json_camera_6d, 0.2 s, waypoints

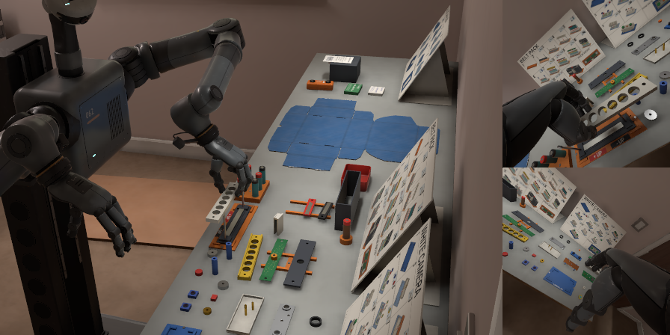R -282 128 1220, 3 88 47, 95 12 -29, 96, tips 17 -13 122, 29 106 123, 6 107 125, -18 107 121. L -51 54 1647, 3 89 46, -96 -10 26, 26, tips 16 -24 123, 25 -66 124, 6 -67 124, -13 -42 57. Base. Camera 1789, -3 -88 -47
{"right": {"position": [-0.282, 0.128, 1.220], "rotation": [0.310, -0.456, 0.834, 0.950, 0.123, -0.286], "gripper": 0.096, "thumb": [0.017, -0.013, 0.122], "index": [0.029, 0.106, 0.123], "middle": [0.006, 0.107, 0.125], "ring": [-0.018, 0.107, 0.121]}, "left": {"position": [-0.051, 0.054, 1.647], "rotation": [-0.273, 0.454, -0.848, -0.962, -0.100, 0.256], "gripper": 0.026, "thumb": [0.016, -0.024, 0.123], "index": [0.025, -0.066, 0.124], "middle": [0.006, -0.067, 0.124], "ring": [-0.013, -0.042, 0.057]}, "base": [0.000, 0.000, 0.000]}

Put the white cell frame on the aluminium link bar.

{"right": {"position": [-0.282, 0.128, 1.220], "rotation": [0.310, -0.456, 0.834, 0.950, 0.123, -0.286], "gripper": 0.096, "thumb": [0.017, -0.013, 0.122], "index": [0.029, 0.106, 0.124], "middle": [0.006, 0.107, 0.125], "ring": [-0.018, 0.107, 0.121]}, "left": {"position": [-0.050, 0.067, 1.653], "rotation": [-0.258, 0.442, -0.859, -0.966, -0.092, 0.243], "gripper": 0.012, "thumb": [0.020, -0.051, 0.115], "index": [0.024, -0.054, 0.121], "middle": [0.006, -0.054, 0.120], "ring": [-0.013, -0.041, 0.057]}, "base": [0.000, 0.000, 0.000]}
